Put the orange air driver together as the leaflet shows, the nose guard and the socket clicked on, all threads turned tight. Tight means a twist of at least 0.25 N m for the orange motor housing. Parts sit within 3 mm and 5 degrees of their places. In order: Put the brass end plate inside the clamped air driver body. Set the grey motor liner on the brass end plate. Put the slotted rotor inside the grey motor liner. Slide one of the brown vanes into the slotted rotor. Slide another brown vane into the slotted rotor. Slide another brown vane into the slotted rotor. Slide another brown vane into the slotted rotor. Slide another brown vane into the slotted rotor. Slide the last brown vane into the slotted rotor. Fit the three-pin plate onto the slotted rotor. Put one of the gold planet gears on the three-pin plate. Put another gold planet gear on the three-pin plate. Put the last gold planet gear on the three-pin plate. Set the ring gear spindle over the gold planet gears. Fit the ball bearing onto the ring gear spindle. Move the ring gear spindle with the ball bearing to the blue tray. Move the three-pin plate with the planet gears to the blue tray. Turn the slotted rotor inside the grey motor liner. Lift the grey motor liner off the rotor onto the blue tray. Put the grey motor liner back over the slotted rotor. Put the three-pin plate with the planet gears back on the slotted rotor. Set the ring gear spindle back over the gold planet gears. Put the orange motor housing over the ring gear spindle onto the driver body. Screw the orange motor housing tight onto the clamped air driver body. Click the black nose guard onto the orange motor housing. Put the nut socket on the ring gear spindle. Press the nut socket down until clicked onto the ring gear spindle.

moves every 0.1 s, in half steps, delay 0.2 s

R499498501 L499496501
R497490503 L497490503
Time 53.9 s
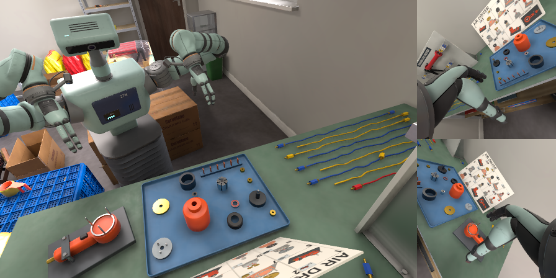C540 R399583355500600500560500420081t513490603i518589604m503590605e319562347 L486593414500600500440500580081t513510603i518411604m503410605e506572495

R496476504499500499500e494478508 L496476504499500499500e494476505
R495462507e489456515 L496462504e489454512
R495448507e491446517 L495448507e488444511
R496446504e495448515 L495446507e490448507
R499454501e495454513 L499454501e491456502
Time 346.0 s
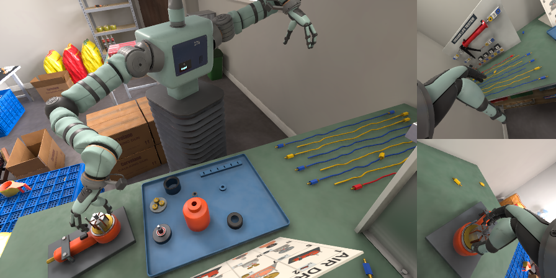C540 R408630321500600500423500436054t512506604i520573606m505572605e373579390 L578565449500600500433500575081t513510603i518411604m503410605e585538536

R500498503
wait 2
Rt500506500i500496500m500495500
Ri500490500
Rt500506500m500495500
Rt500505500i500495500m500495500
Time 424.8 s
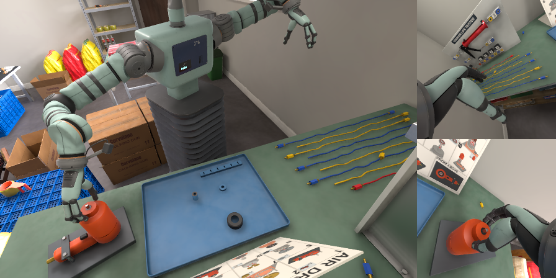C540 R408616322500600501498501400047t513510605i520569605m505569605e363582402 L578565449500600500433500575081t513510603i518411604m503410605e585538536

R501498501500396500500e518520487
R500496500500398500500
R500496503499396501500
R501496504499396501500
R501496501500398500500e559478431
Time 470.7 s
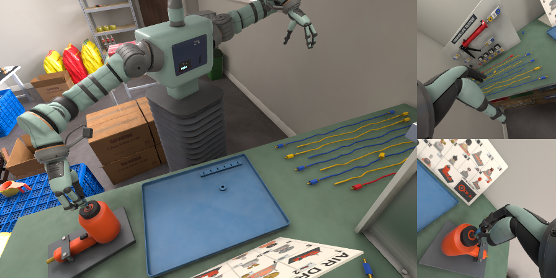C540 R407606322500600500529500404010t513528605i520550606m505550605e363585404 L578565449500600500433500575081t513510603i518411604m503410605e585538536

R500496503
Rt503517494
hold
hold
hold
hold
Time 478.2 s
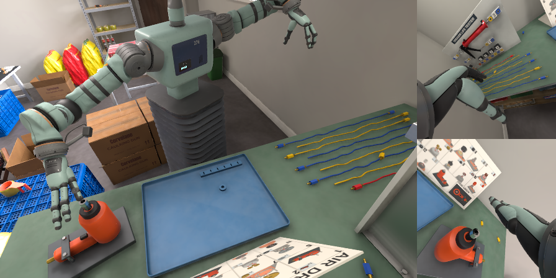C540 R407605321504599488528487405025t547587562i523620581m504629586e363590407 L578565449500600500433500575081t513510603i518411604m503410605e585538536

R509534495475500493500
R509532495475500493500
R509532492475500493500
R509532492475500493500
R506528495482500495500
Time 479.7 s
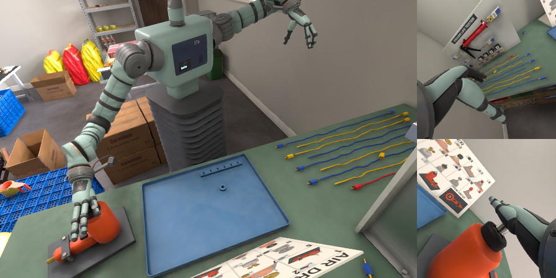C540 R411624316514588455525453415025t547587562i523620581m504629586e374616421 L578565449500600500433500575081t513510603i518411604m503410605e585538536

R499512501
R499514501
R496516501
R496520501
R497522500
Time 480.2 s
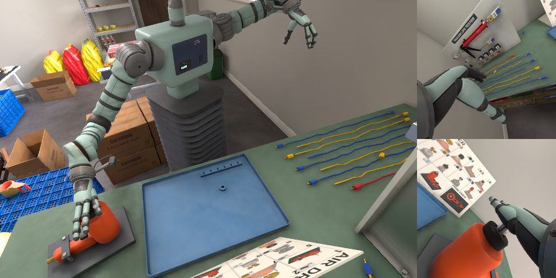C540 R411624317513588455526453415025t547587562i523620581m504629586e374616422 L579565449500600500433500575081t513510603i518411604m503410605e585538536

hold
R497516500
hold
hold
R496504498
R496490498
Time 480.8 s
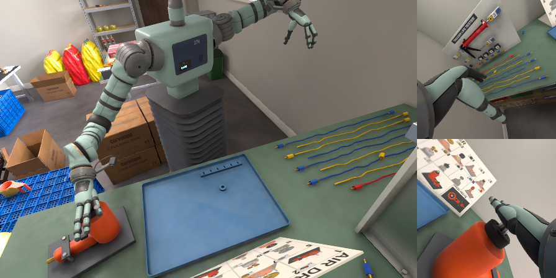C540 R411625317513589456526454415025t547587562i523620581m504629586e374617422 L579565449500600500433500575081t513510603i518411604m503410605e585538536

R497480500
R497470503
R495460507508500503500e490482482
R494456511519500507500e480464469
R491456511522500507500
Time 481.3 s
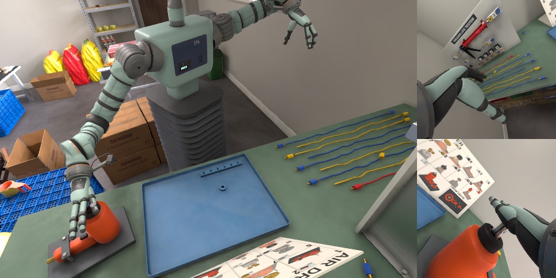C540 R411621317513589456526455415025t547587562i523620581m504629586e373615421 L578565448500600500433500575081t513510603i518411604m503410605e585538536

R490458509524500508500
R490458509525500507500
R491458511525500507500
R491458511525500507500
R491458511525500507500
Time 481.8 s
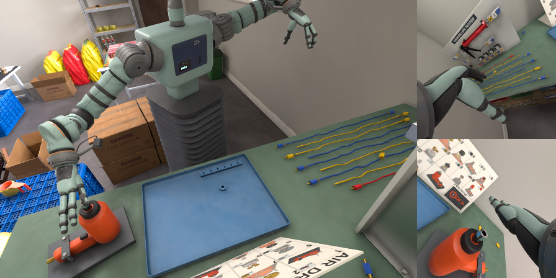C540 R408610320507597477528477407025t547587562i523620581m504629586e366602412 L578565449500600500433500575081t513510603i518411604m503410605e585538536

R491458511524500508500
R491460511522500507500
R495474507514500504500
hold
hold
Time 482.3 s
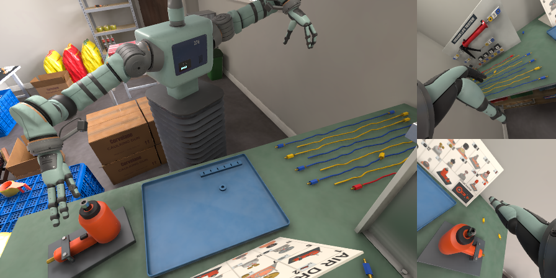C540 R405600323500600499529499404025t547587562i523620581m504629586e362584404 L578565449500600500433500575081t513510603i518411604m503410605e585538536

hold
Rt503498501i500499502
R500496503t516484510i499492509m500494505
Rt518460525i498482517m501482513
Rt500436538i498474520m501473517
Rt465422535i499480514m501468514
Rt451435520i499484509m501477508
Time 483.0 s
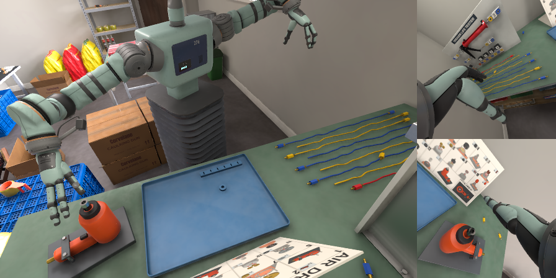C540 R405600323500600500529500404031t560574571i522613589m504622591e362582404 L578565449500600500433500575081t513510603i518411604m503410605e585538536

Rt462458505
hold
Rt490493498
Rt494507500i500491501m500493499
Rt496511501i500487501m500488500
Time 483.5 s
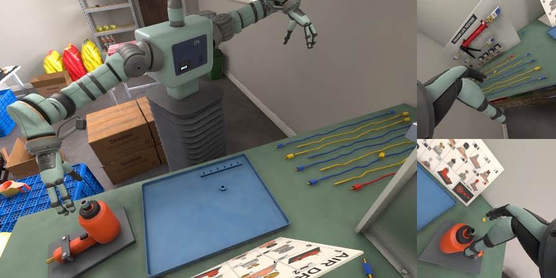C540 R405600323500600500529500404081t519492604i520589604m505591606e362582404 L578565449500600500433500575081t513510603i518411604m503410605e585538536

Rt498507501i500493501m500489500
Rt499504500i500495500m500495500
Rt500504500i500497500m500495500
Ri500497500m500499500
Rt500500499m500498500
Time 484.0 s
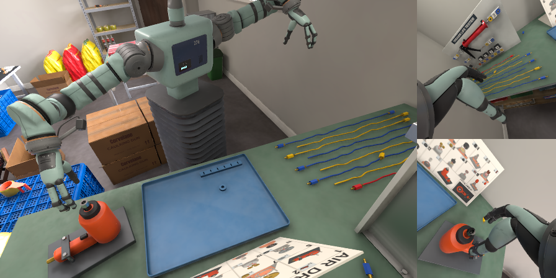C540 R405600323500600500529500404066t512500605i520578605m505579605e362582404 L578565449500600500433500575081t513510603i518411604m503410605e585538536

Rt500503500i500498500m500498500
Rt500512500i500493500m500493499
Rt500501500i500500499m500499500
Ri500502500
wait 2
R504506502t500506500i500492500m500494500
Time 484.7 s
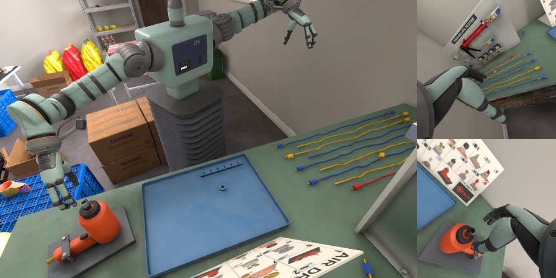C540 R405600323500600500529500404056t513506605i520574605m505575605e362582404 L578565449500600500433500575081t513510603i518411604m503410605e585538536

R508516500t500513500i500488500m500488500
R510520499i500488500m500488500
R510520499t500511500i500489500m500488500
R506516500t500504500i500497500m500498500
R501510501t500499500i500498500m500498500
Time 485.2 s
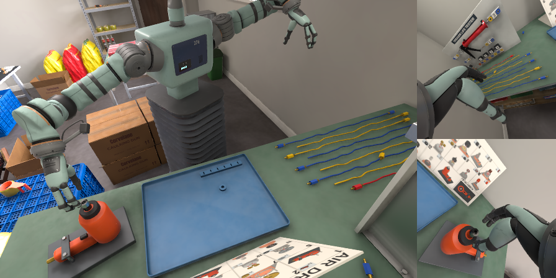C540 R407603322500600500529500404040t513513605i520566605m505566605e363584403 L578565449500600500433500575081t513510603i518411604m503410605e585538536

R500510503t500502500i500498500m500498500
R500510503t500507499i500495499m500495499
R500508503t500502500i500498500m500498500
R500508503t500504499i500497499m500497499
R500508503t500499500i500501500m500500501
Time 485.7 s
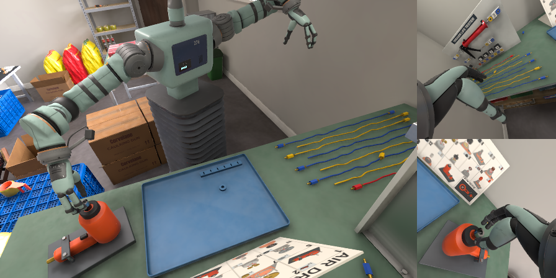C540 R408608322500600500529500404028t513519604i520559605m505560605e363586404 L578565449500600500433500575081t513510603i518411604m503410605e585538536

R500508503e506514500
hold
hold
Rm500500499
hold
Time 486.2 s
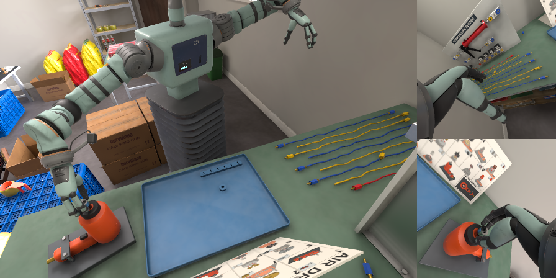C540 R408611322500600500529500404025t513520604i520558605m505559606e364589404 L578565449500600500433500575081t513510603i518411604m503410605e585538536

Rt500502500i500498500m500496499
Rt500504500i500496500m500495500
hold
Rt500504500i500496500m500496500
Ri500496500m500495500
Rt500503500i500496500m500495500
Rt500503500i500496500m500495500
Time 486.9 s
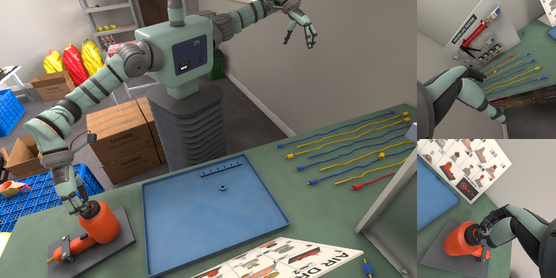C540 R408611322500600500529500404017t513524604i520555605m505553605e364589404 L578565449500600500433500575081t513510603i518411604m503410605e585538536

Rt500499500i500499500m500499500
Rt500506498i499498499m500497498
Rt501514496i499495498m500494497
Rt502519493i499492497m500491495
Rt502517494
R500494503t502517494m499491496
R500490503t501511497i498495499m499493497
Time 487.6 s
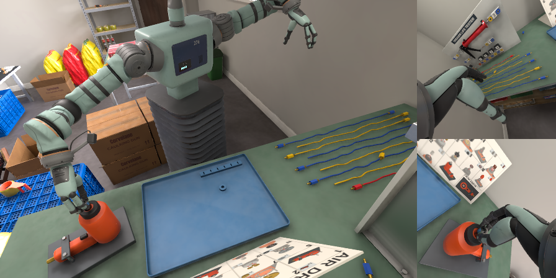C540 R408611322500600500529500404011t513527604i520551605m506550605e364589404 L578565449500600500433500575081t513510603i518411604m503410605e585538536

R501488501
Rt501513496i498494498m500492497
Rt501515495i499492497m500491496
Rt501517494i499491497
hold
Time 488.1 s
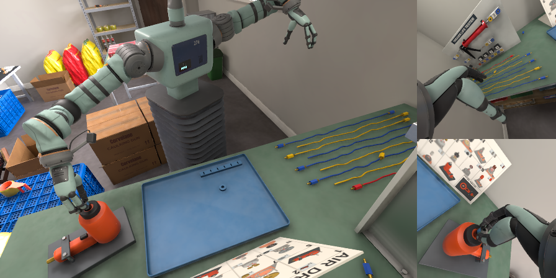C540 R408610322500600500529500404011t513527604i520551605m505550605e364588404 L578565448500600500433500575081t513510603i518411604m503410605e585538536

R501496504
hold
R500494503
hold
Rt501515495i498494498m499492496
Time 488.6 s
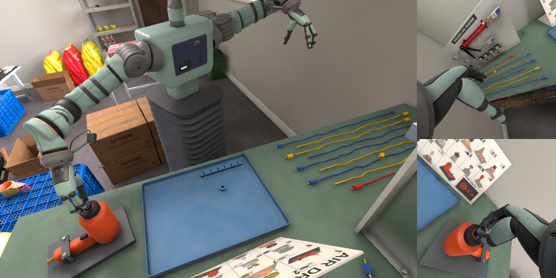C540 R408610322500600500529500404011t513527604i521551605m506550605e364588404 L578565449500600500433500575081t513510603i518411604m503410605e585538536

R500492503t500506498i499497499m499497498
Rt500499500i500501500m500501500
R500492506t500499500
Rt500498500i500502500m501502500
R500494503t500498500i500502500m500502500
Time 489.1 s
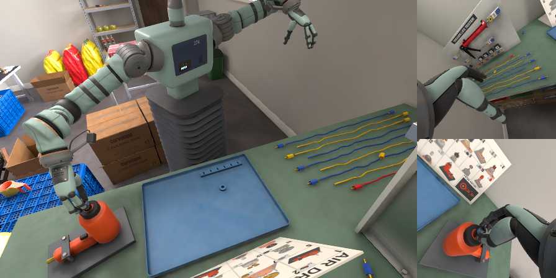C540 R408610322500600500529500404013t513525604i520552605m505551605e364588404 L578565448500600500433500575081t513510603i518411604m503410605e585538536

Rt500496500i500504500m500505500
Rt500493500i500507500m500509500
R500496503t500495500
Rm500505500
hold
